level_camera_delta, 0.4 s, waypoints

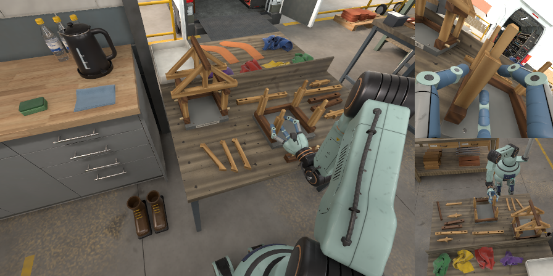R 315 619 543, -33 2 94, 94 -2 33, 51, tips 0 -35 147, 28 17 146, -28 17 146. Base. Head -17 53. Camera 1526, 0 80 61, 100 0 0

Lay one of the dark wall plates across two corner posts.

R517490456500500500501t500501500i501500500m500500500 B500500500 E500500
